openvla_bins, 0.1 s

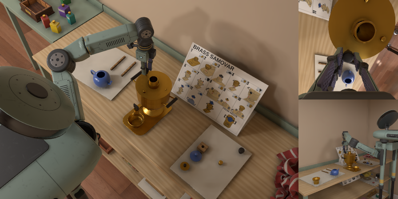R -17 -144 1406, 1 58 81, -43 74 -52, 26. Base. Camera 1311, -1 -58 -81

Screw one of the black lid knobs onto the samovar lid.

128 129 129 128 128 128 0 128 128 128
